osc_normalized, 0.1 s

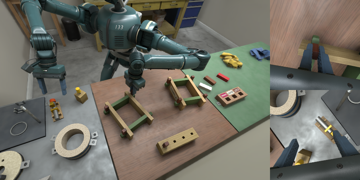R 569 -17 155, 37 19 -91, 42 -91 -1, 76. L 338 270 80, 0 0 -100, 42 91 0, 12. Base. Camera 747 428 634, -59 -21 -78, -43 90 8

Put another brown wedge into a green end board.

[0.000, 0.000, 0.000, 0.000, 0.000, 0.000, -0.38, -0.001, 0.001, -0.029, 0.000, 0.000, 0.000, 1.00, 0.000, 0.000, 0.000]
